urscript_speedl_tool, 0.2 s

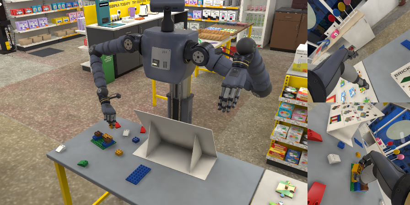R -272 834 1346, -2 94 -35, 52 -29 -81, 15, tips 15 26 124, 16 67 125, 7 45 63, -10 43 56, -22 42 51. L 275 464 907, 0 100 0, 56 0 83, 96, tips 15 12 123, 21 -106 124, 4 -106 125, -13 -107 122, -28 -104 102. Base. Camera 907, -1 45 89, 100 2 0

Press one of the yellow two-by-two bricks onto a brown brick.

speedl(in_tool([-0.017, -0.053, -0.019, -0.18, 0.48, 0.51]), a=5) # right
rq_move(254) # right
set_thumb([0.000, 0.000, 0.000]) # right
set_index([0.000, 0.000, 0.000]) # right
set_middle([0.000, 0.000, 0.000]) # right
set_ring([0.000, 0.000, 0.000]) # right
set_little([0.000, 0.000, 0.000]) # right
speedl(in_tool([0.000, 0.000, 0.000, 0.00, 0.00, 0.00]), a=5) # left
rq_move(0) # left
set_thumb([0.000, 0.000, 0.000]) # left
set_index([0.000, 0.000, 0.000]) # left
set_middle([0.000, 0.000, 0.000]) # left
set_ring([0.000, 0.000, 0.000]) # left
set_little([0.000, 0.000, 0.000]) # left
set_base([0.000, 0.000, 0.00])
